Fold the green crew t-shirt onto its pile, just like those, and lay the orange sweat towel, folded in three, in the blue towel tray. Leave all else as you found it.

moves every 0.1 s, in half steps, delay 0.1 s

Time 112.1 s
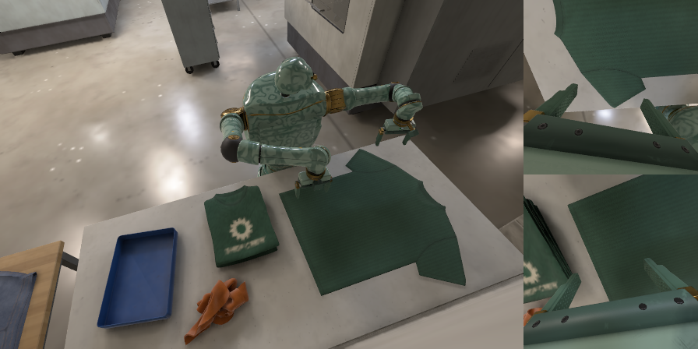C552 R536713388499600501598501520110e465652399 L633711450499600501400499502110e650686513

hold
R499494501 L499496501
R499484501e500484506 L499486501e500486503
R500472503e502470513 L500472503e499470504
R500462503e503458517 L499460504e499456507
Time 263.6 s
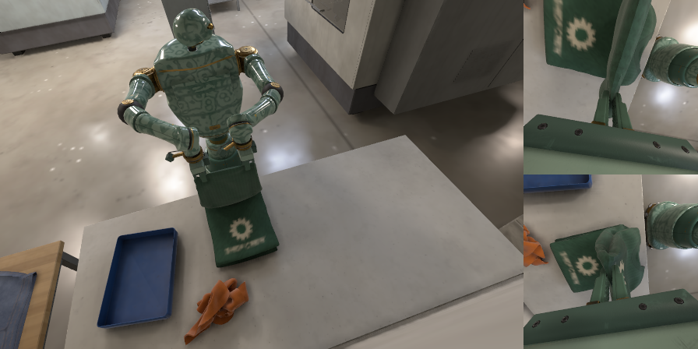C552 R430689394500600500471500596007e370635435 L472689407500600500471500596008e502650472

R494500514 L494500514 B508500501
R496498518 L496498518 B509500500
R494496520 L497498520 B509500500
R493498521 L493498521e513510507 B510500501
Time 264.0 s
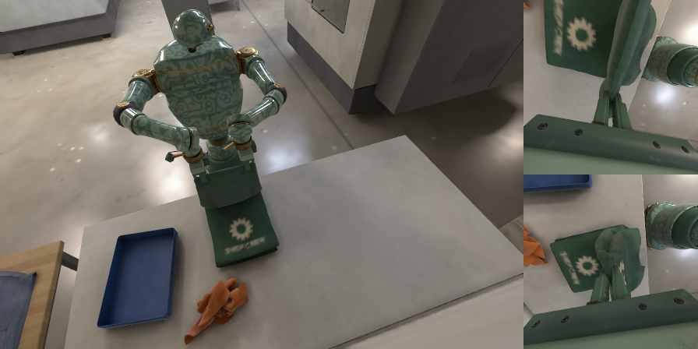C552 R430690394500600500470500596007e367635431 L472689407500600500471500596008e505650470

R492498523 L492498523e513510507 B511499500
R493500524 L493500521e516500507 B512499500
R493498524 L492500523e517498508 B513500501
R492498526 L493498527 B513500501
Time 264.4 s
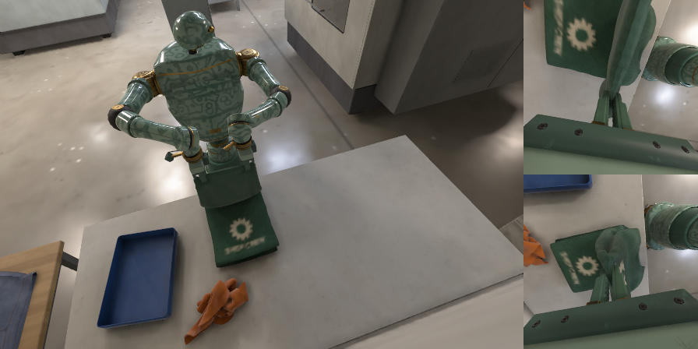C552 R429690394500600500470500596007e364634426 L471689407500600500471500596008e510651467

R492498528500502500500 L493498530 B514500500
R490500530 L490498530 B514499500
R490500530 L490498527 B515499501
R492498531 L490498530500502500500 B515499501
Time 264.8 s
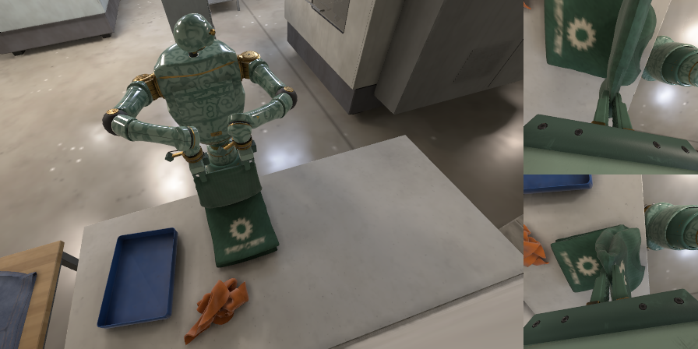C552 R429689394500600499471501596007e362634420 L472689407500600500471500596008e515651463

R492498531 L492498531 B515500501
R492498534 L492498534 B516500501
R490498533 L490498533 B517499500
R490500533 L489500531 B517499500
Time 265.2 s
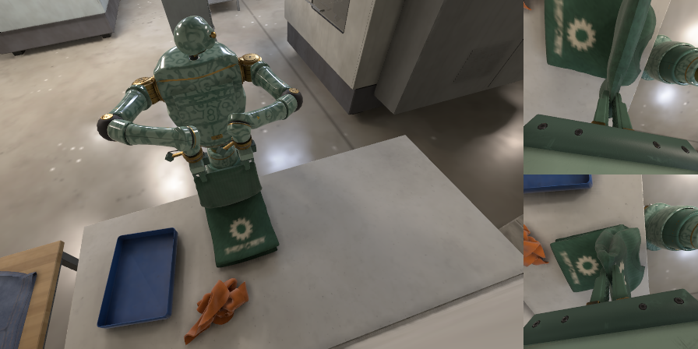C552 R430689395500600499471501596007e360634414 L472689408500600500471500596008e520650459

R488500533 L489500531 B517500501
R489498537 L490498535 B517500501
R492498537 L492498537 B518499501
R489500534501502501500 L490498535 B518499501
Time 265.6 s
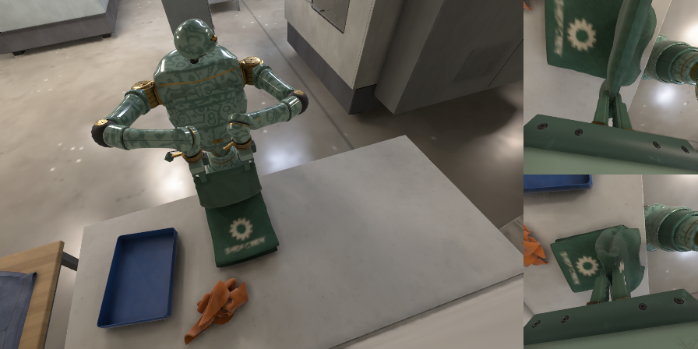C552 R429689395500600499471501596007e358634407 L471689407500600500471500596008e525649454

R488500533 L488498533e511500508 B518499500
R490498535 L489498534e510502507 B517500500
R490498535 L490498535 B517500501
R490498535 L490498535 B518499501
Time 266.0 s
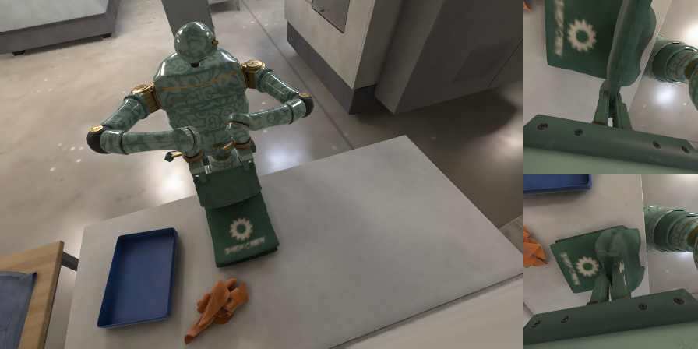C552 R429689394500600500471500596007e357634399 L471689407500600500471500596008e530649449

R489500534 L490500533 B518499501
R489500534 L489500531 B517499501
R490498535 L490498533500502500500 B516500500
R490498535 L490498535 B516500500
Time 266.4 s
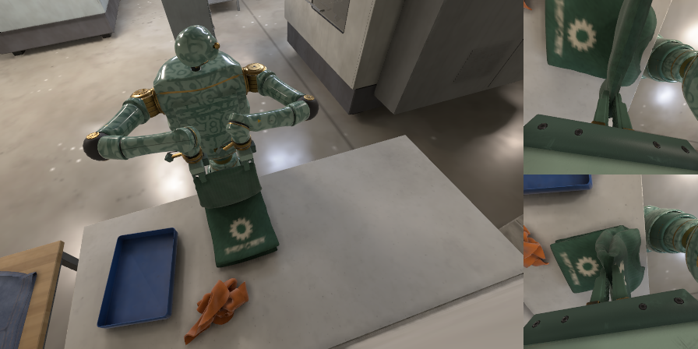C552 R429690394500600500471500596007e357635392 L471689407500600500470500596008e533648443

R490500533 L492498534 B517499501
R490500530500502500500 L490500530 B516499501
R490500530 L489500528 B515500500
R492498531 L492498531 B515500500
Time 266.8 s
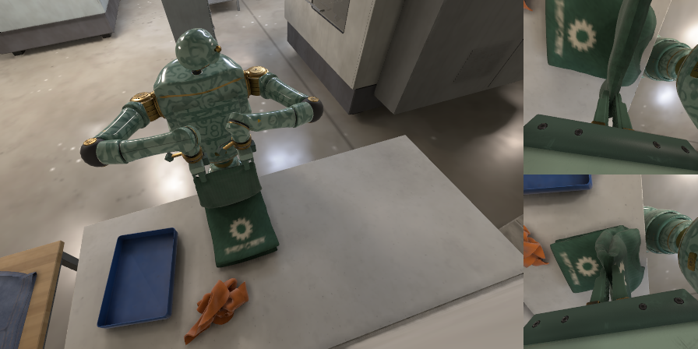C552 R429690394500600500471500596007e358635385 L471689407500600500471500596008e536646438

R492498531 L492498531 B515499501
R492500528 L493500527e503500503 B514499501
R492500526 L490500524e500502500 B513500501
R492498526 L492498526 B513500500
